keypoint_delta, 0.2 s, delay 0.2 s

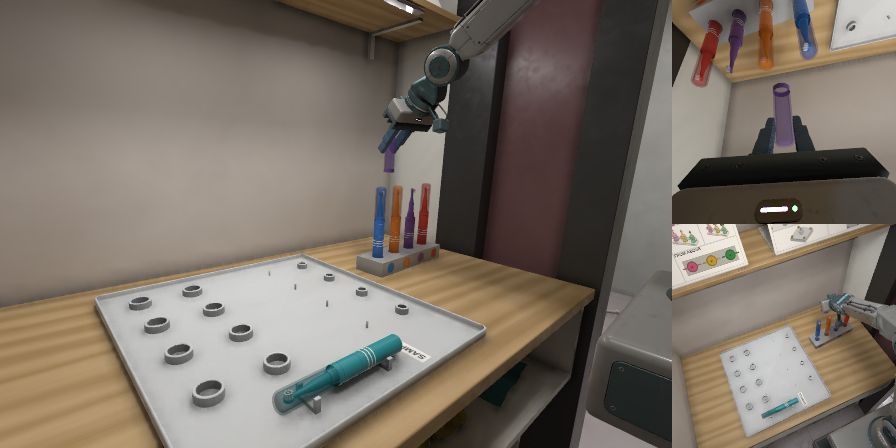R 127 -10 870, -37 72 59, -84 0 -54, 25. Base. Camera 284, 1 21 98, 100 -3 0

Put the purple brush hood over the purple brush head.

R562514539488499491527499519 B500500500
